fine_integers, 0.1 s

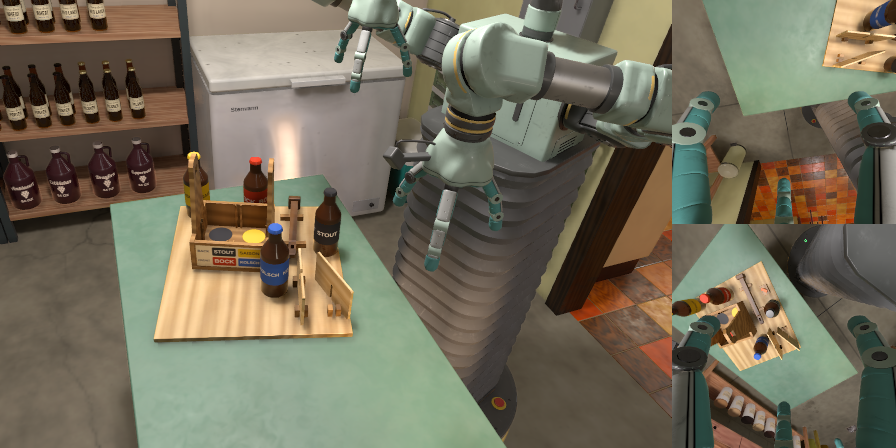R 351 -156 471, 0 0 -100, 0 100 0, 142, tips 0 -82 147, 71 41 147, -71 41 147. L 547 210 410, 0 0 -100, 0 -100 0, 142, tips 0 82 147, 71 -41 147, -71 -41 147. Base. Camera 1088 536 860, -57 -56 -61, -75 66 8
35070,-15551,47129,-1,-31386,-20,14210,0,-8181,14669,7069,4080,14675,-7069,4079,14675,54736,21003,40991,-31409,4,28,14210,0,8201,14656,7111,-4104,14652,-7109,-4106,14652,0,0,0

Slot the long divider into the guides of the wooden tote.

35269,-15438,46785,135,-31380,-13,14210,0,-7881,14669,6818,3929,14675,-6818,3929,14675,54732,21127,40971,-31414,1,24,14210,0,8202,14656,7111,-4104,14652,-7109,-4106,14652,7,17,2
